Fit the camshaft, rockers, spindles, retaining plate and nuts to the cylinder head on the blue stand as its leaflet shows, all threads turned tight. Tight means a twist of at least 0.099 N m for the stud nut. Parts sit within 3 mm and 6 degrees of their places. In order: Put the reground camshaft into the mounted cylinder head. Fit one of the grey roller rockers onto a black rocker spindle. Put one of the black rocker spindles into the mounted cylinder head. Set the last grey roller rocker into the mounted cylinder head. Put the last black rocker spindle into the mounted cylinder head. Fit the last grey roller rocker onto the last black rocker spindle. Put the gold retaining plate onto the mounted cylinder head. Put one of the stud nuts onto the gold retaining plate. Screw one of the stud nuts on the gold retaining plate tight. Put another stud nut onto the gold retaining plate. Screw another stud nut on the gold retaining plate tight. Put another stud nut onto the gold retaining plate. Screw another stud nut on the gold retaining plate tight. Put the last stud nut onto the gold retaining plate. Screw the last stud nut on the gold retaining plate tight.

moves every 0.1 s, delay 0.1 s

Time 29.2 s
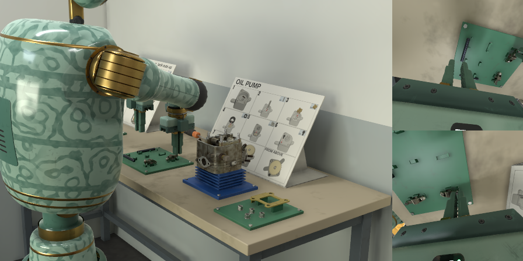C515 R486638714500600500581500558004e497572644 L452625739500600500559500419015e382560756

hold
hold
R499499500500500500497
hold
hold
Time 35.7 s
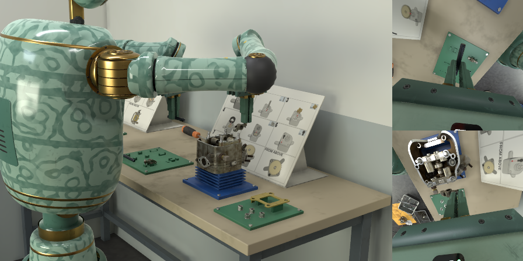C515 R537594650500600500581500558004e535547578 L487602701506600506428508431009e430553744

L536486467511509487500
L536490467512503484500
L533491468511501484500e530497469
L530492471510500485500e526499470
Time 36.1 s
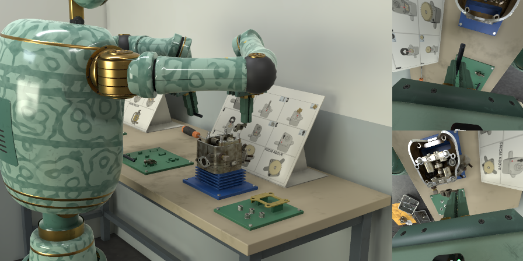C515 R537594650500600500581500558004e535547578 L502597686526594520423533445009e445550731

L523494479508499488500
L516496486506499491500
L508498493
hold
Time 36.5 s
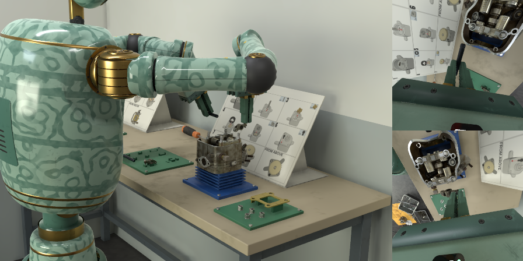C515 R537594650500600500581500558004e535547578 L511594678540587530430550449009e451549723

hold
hold
L500511498
L500523495
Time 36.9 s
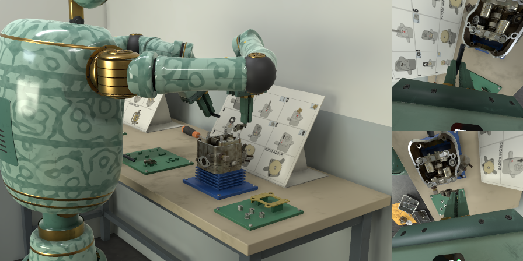C515 R537594650500600500581500558004e535547578 L512595678540586530430550449009e451550722

L500527495
L501524495
L501521495
L501516496
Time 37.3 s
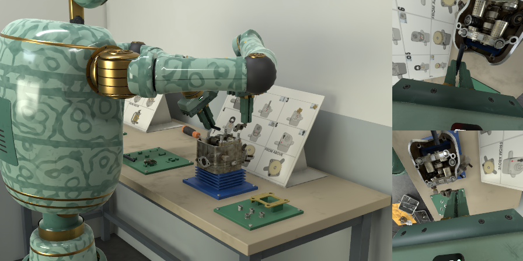C515 R537594650500600500581500558004e535547578 L512607675540587530430550449009e452558720

L500509498
hold
hold
hold
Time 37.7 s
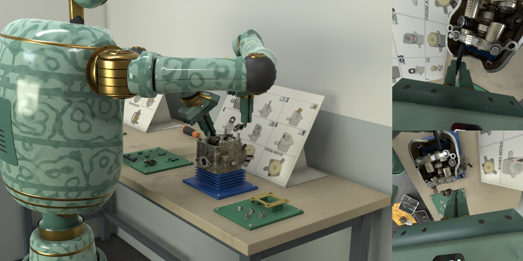C515 R537594650500600500581500558004e535547578 L512610675540587530430550449009e452559720

L500499500
L502499498
L503499496
L502499495
L502499495500501500500
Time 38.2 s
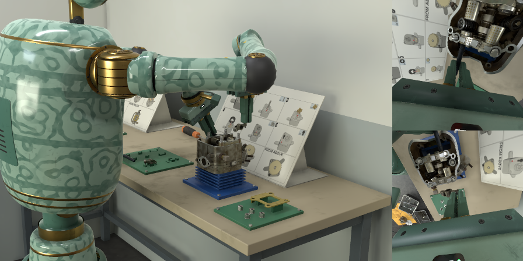C515 R537594650500600500581500558004e535547578 L513610674540587530430550449009e453559718

L503499495
L503499495
L503499495
L503499495
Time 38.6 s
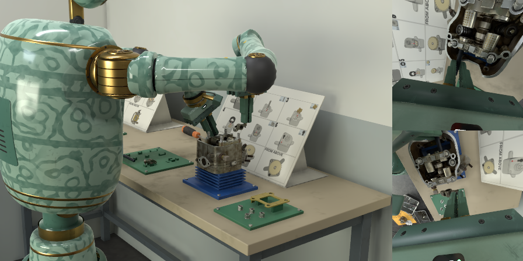C515 R537594650500600500581500558004e535547578 L515610672540587530430550449009e454559716

L502499495
L502499496
hold
hold
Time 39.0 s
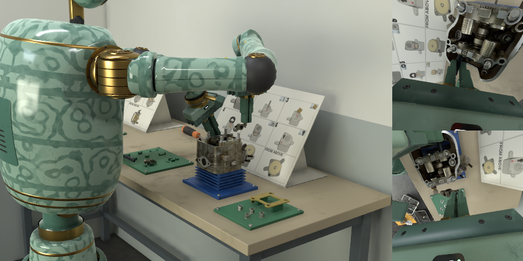C515 R537594650500600500581500558004e535547578 L516610670540587530430550449009e455559715

hold
L499499500500500500510
L499499499500500500507
hold
